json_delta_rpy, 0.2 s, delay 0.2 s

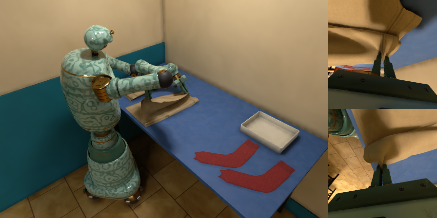R 342 -109 983, 6 -21 -98, 95 31 -1, 5. L 674 11 867, 33 -59 -74, 93 36 13, 10. Base. Camera 30 -1248 1778, 27 75 -61, 93 -36 -4

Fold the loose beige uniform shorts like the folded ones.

{"right": {"position": {"x": -7.0, "y": 19.1, "z": -8.6}, "rotation": {"roll": -2.0, "pitch": -0.2, "yaw": 0.0}, "grip": 0.00}, "left": {"position": {"x": -0.3, "y": 1.2, "z": -0.7}, "rotation": {"roll": 0.1, "pitch": 0.4, "yaw": 0.0}, "grip": 0.05}}
